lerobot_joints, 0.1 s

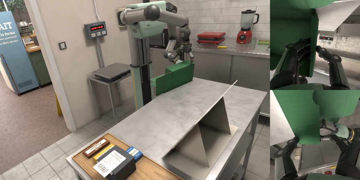R joints 97 4 -109 100 -59 8 8, 409 96 1039, -10 19 -98, -99 0 11, 93, tips 0 -56 145, 23 102 129, 0 55 147, -23 102 129. L joints -25 30 -50 115 47 -4 -80, 404 130 946, 96 -13 -24, 13 99 -1, 7, tips 0 9 145, 23 -15 148, 0 -15 147, -23 -16 146. Torso joints 889. Base. Camera 1394 -991 1516, -78 45 -44, 55 83 -11
{"right_j1.pos": 97.1, "right_j2.pos": 4.1, "right_j3.pos": -109.4, "right_j4.pos": 100.4, "right_j5.pos": -58.5, "right_j6.pos": 8.3, "right_j7.pos": 7.8, "right_grip.pos": 74, "right_thumb_x.pos": 0.0, "right_thumb_y.pos": -56.0, "right_thumb_z.pos": 144.6, "right_index_x.pos": 23.0, "right_index_y.pos": 102.5, "right_index_z.pos": 129.0, "right_middle_x.pos": 0.0, "right_middle_y.pos": 55.1, "right_middle_z.pos": 146.7, "right_ring_x.pos": -23.0, "right_ring_y.pos": 102.3, "right_ring_z.pos": 129.2, "left_j1.pos": -25.2, "left_j2.pos": 30.4, "left_j3.pos": -49.6, "left_j4.pos": 115.1, "left_j5.pos": 47.3, "left_j6.pos": -3.7, "left_j7.pos": -80.3, "left_grip.pos": 5, "left_thumb_x.pos": 0.0, "left_thumb_y.pos": 9.4, "left_thumb_z.pos": 144.7, "left_index_x.pos": 23.0, "left_index_y.pos": -15.0, "left_index_z.pos": 147.7, "left_middle_x.pos": 0.0, "left_middle_y.pos": -14.9, "left_middle_z.pos": 147.1, "left_ring_x.pos": -23.0, "left_ring_y.pos": -15.9, "left_ring_z.pos": 145.7, "t1.pos": 888.9, "forward.pos": 0.0, "left.pos": 0.0, "turn_left.pos": 0.0}

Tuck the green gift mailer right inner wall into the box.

{"right_j1.pos": 96.4, "right_j2.pos": 3.9, "right_j3.pos": -109.8, "right_j4.pos": 99.2, "right_j5.pos": -58.5, "right_j6.pos": 9.8, "right_j7.pos": 6.9, "right_grip.pos": 73, "right_thumb_x.pos": 0.0, "right_thumb_y.pos": -54.8, "right_thumb_z.pos": 145.8, "right_index_x.pos": 23.0, "right_index_y.pos": 103.1, "right_index_z.pos": 128.3, "right_middle_x.pos": 0.0, "right_middle_y.pos": 55.4, "right_middle_z.pos": 146.4, "right_ring_x.pos": -23.0, "right_ring_y.pos": 101.9, "right_ring_z.pos": 129.8, "left_j1.pos": -26.0, "left_j2.pos": 32.8, "left_j3.pos": -50.0, "left_j4.pos": 115.8, "left_j5.pos": 46.3, "left_j6.pos": -2.6, "left_j7.pos": -79.7, "left_grip.pos": 0, "left_thumb_x.pos": 0.0, "left_thumb_y.pos": 5.3, "left_thumb_z.pos": 142.8, "left_index_x.pos": 23.0, "left_index_y.pos": -12.1, "left_index_z.pos": 146.9, "left_middle_x.pos": 0.0, "left_middle_y.pos": -12.9, "left_middle_z.pos": 146.1, "left_ring_x.pos": -23.0, "left_ring_y.pos": -15.1, "left_ring_z.pos": 145.7, "t1.pos": 888.3, "forward.pos": 0.0, "left.pos": 0.0, "turn_left.pos": 0.0}
